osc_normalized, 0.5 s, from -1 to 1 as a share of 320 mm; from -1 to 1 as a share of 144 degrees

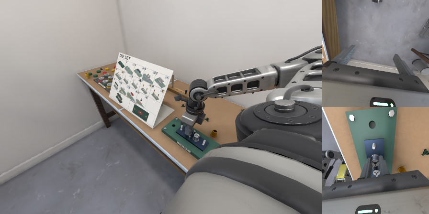R 249 -396 841, 0 0 -100, 14 -99 0, 21. L 449 187 1144, 0 0 -100, 0 100 0, 110. Base. Head -46 40. Camera 99 -61 1268, 53 -55 -64, -72 -70 0

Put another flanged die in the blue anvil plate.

[0.001, 0.000, -0.020, 0.000, 0.000, 0.000, 0.44, 0.000, 0.000, 0.000, 0.000, 0.000, 0.000, -1.00, 0.000, 0.000, 0.000, 0.000, 0.000]
